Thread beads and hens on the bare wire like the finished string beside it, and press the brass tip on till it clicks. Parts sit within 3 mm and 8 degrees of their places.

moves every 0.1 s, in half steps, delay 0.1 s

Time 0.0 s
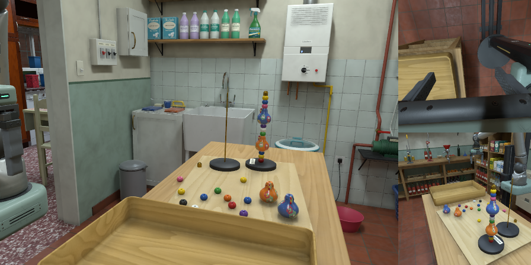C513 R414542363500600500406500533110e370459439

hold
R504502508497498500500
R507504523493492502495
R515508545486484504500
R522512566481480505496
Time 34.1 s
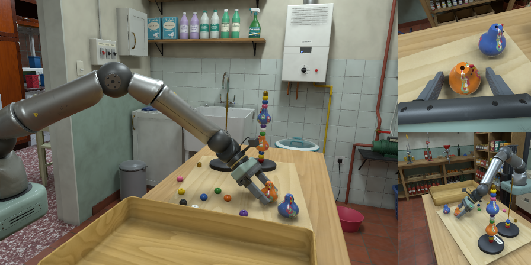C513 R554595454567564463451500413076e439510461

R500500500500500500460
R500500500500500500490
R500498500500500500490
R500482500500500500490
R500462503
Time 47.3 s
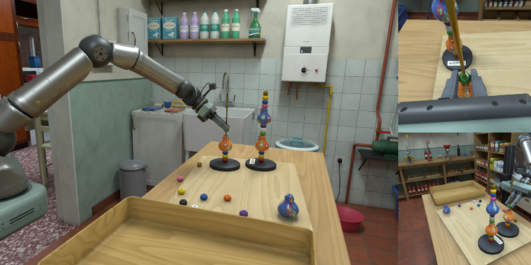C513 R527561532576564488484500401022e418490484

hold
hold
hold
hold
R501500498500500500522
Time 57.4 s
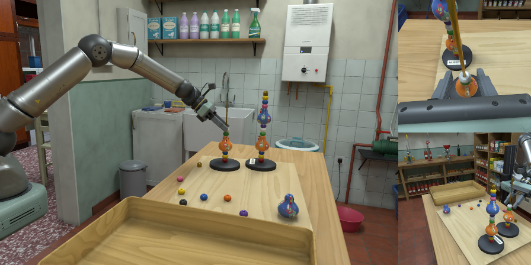C513 R526560532575564487484500401044e416489485

R442492467500508500500
R455502434500514500500
R476514407500518500500
R492522394500520500500
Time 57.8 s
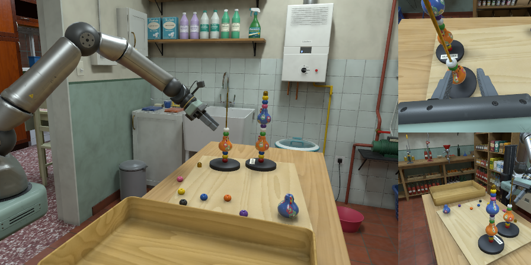C513 R515558525575564483478500402044e408481483

R498524393500522500500e501488470
R503526393499522502500e507494472
R506526393499520502500e506498477
R506528395500520500500e509502479
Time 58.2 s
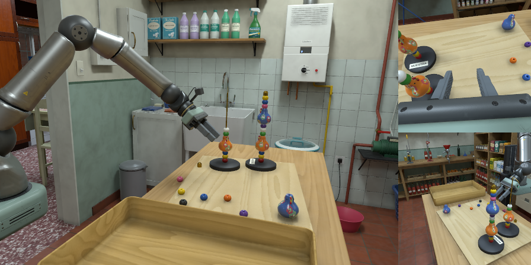C513 R514564501571564471463500407044e407478477

R510528393500522500500
R514530396500522500500
R515532397500522500500
R520532398500522500500
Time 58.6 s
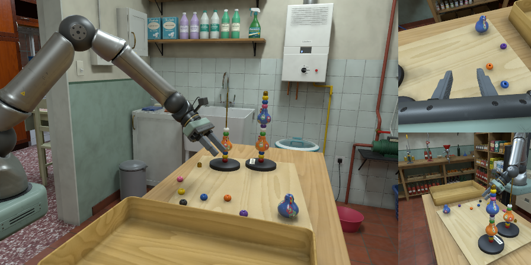C513 R517570478566564461448500414044e410479472

R521532399500520500500
R524532399500520500500
R527532401500520500500
R526532403500520500500
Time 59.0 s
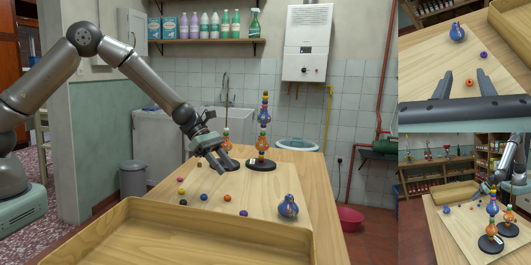C513 R521577455559564451435500424044e417484468

R524530409500518500500e538532469
R518522432500514500500
R512514459500510500500
R505506481
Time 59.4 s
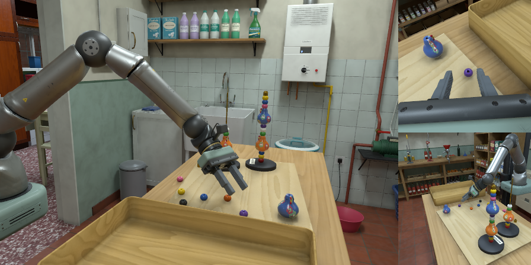C513 R527583436551565443426500433044e425490463

hold
hold
hold
hold
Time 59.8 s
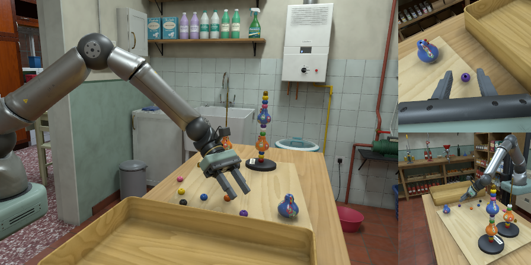C513 R527584433550564442424500435044e426492462

hold
R502512497
R507526491
R514542486
R515550484
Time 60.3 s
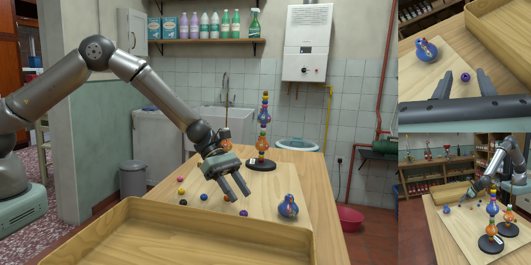C513 R528587433550564442424500435044e428493462

R512542489
R504528495
R500512500
hold
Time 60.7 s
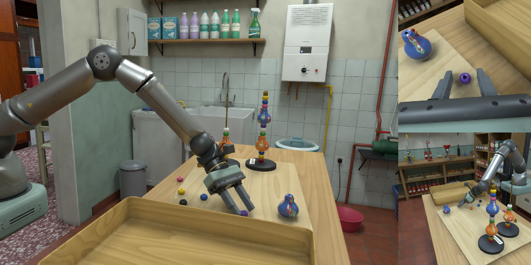C513 R530596430550564442424500435044e432499462

hold
R500500500500500500460
R500500500500500500460
R500500500500500500470
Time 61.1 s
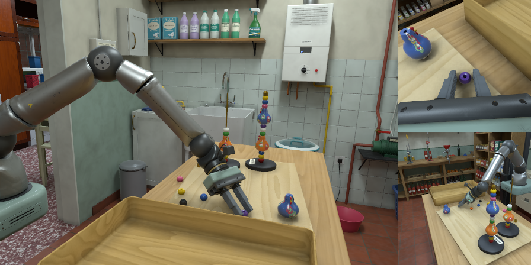C513 R530596430550564442424500435022e432500463

hold
R500492500
R500478500
R500456510500498500500
R499432527500494500500
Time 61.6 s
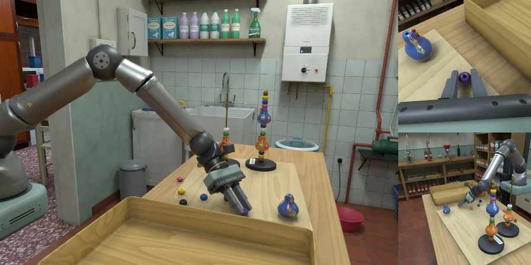C513 R530594430550564442424500435022e431498462

R500424548500490500500
R499428568500488500500
R499436581499486502500e470468509
R500438584499484502500e471470508
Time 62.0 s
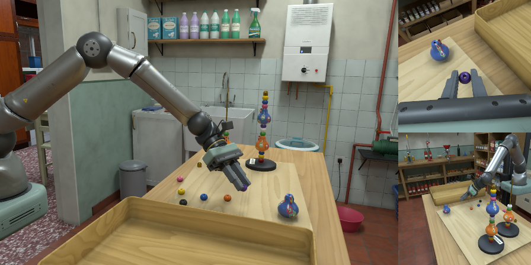C513 R530579440554564446429501430022e424490463

R501438582500482500500e471472510
R501436585500482500500e473474512
R501438585500484500500e474480510
R500438584500484500500
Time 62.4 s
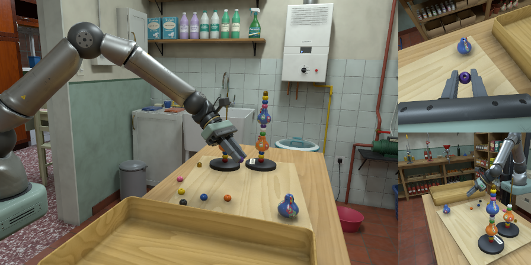C513 R530565459560564453439500421022e418484465

R500438584500484500500
R499438586500482500500
R500438584501482498500
R499436586501484498500
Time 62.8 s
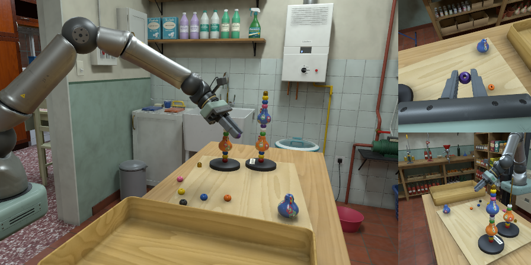C513 R530551478566564461449499414022e413480468

R499438586500484500500
R499438586500482500500
R497438584500482500500
R497438584500484500500
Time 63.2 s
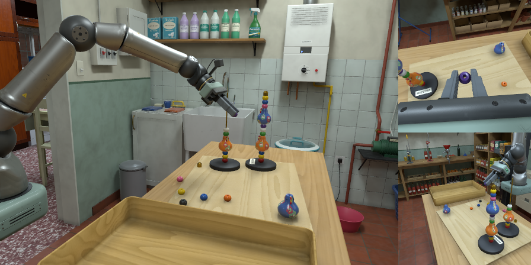C513 R529537497570564470461500408022e411479471

R496440586500484500500
R496440586500482500500
R495440583500484500500
R495442583500484500500
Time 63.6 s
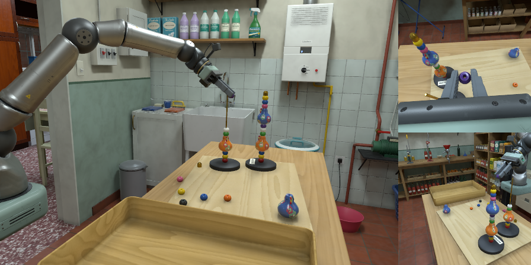C513 R528523516574564479473500404022e411481476

R495452570501486498500
R496468547501490498500
R499482524
R500494510500498500500
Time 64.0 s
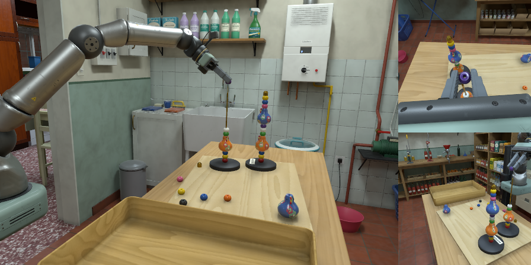C513 R527513531575564487483500401022e412484482

R500498503
hold
hold
R500516500
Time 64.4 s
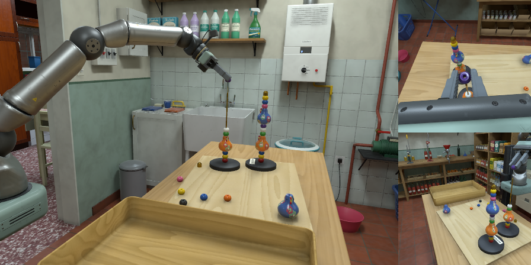C513 R527512532576564488484500401022e413485483

R501530498
R501540498e503498490
R500544500
R500540500
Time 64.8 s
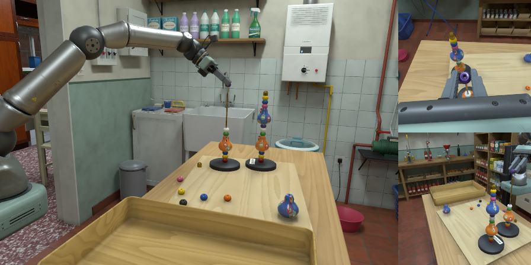C513 R527517532576564488484500401022e413484482

R500536500
R500550500
R500572500
R500586500
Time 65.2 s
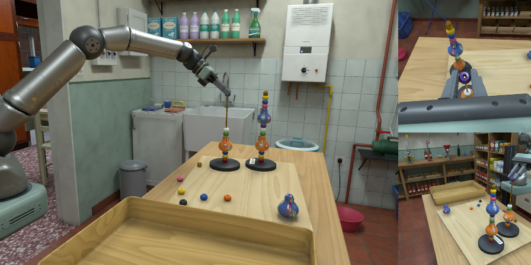C513 R527527532576564488484500401022e413485481

R500590500
R499590502
R500584500
R500560500
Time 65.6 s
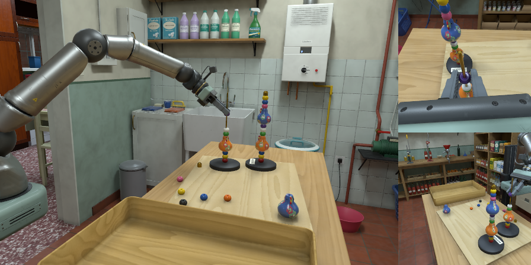C513 R527547532576564488484500401022e415487483

R500536500
R500516500
hold
hold
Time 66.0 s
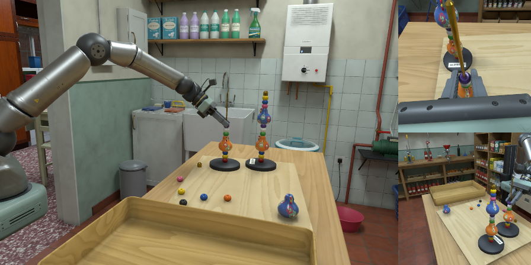C513 R527556532575564488484500401022e416489485

R500500500500500500522
hold
hold
hold
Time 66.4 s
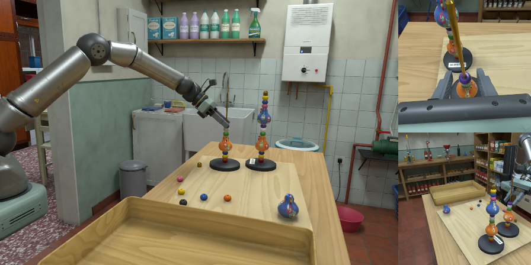C513 R527556532575564488484500401044e416489485

R497498500
R485494503
R468490502
R453486488500502500500e470464484
R448484466500504500505
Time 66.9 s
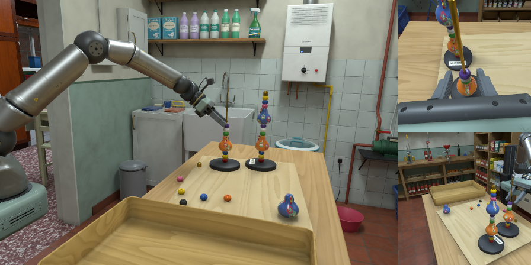C513 R525555532576564488484500401044e413487485

R465490434500508500500
R491498409500510500503
R509506395499510502500
R515510394499512502504
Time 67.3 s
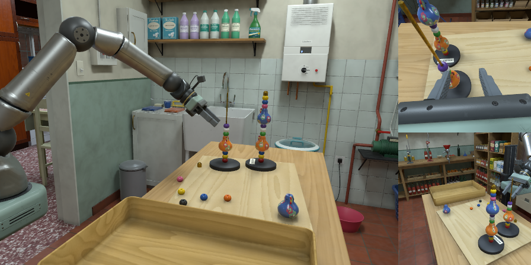C513 R516553522575564485480500402052e407478479

R521514397500512500500
R526516396500512500504
R530520398500512500500
R533524404500512500503
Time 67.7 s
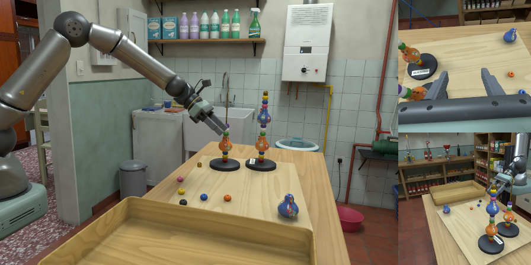C513 R520555499574564478472500404060e407476472

R539528403500512500500e531516471
R542530405500512500504
R546534409500512500500
R550534417500510500503
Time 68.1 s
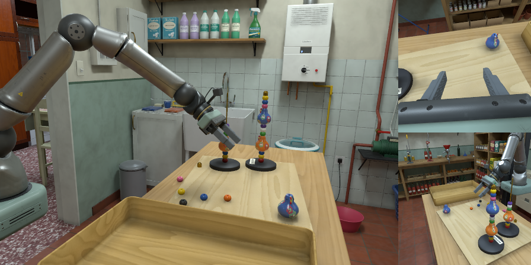C513 R529562474571564471462500408067e413479466

R553538417500510500500
R556540419500510500503
R558542421500510500500
R556542419498512499504
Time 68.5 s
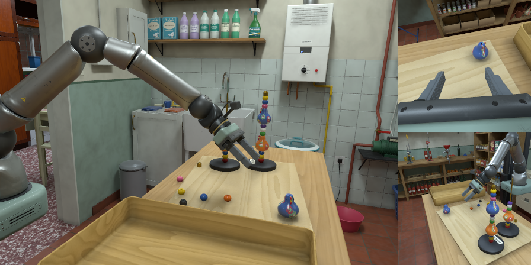C513 R541570456568565465454500411073e423488461

R554540423498512499500
R552538429500510500500
R541528445501506498500
R526518467501504498500
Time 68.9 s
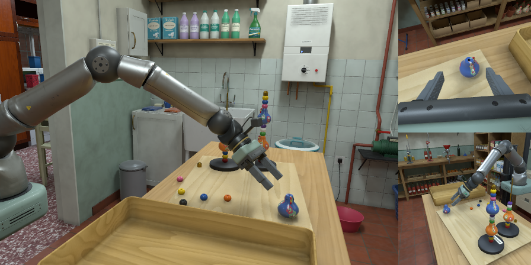C513 R553579439564565459447500415077e434502455

R510506487
hold
R500498500
hold
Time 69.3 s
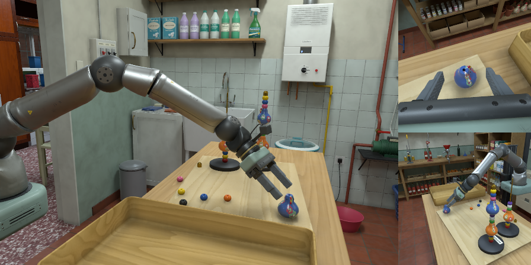C513 R557582434564565458445501416077e437506453

R500502500
R505512497
R512528494
R520548488
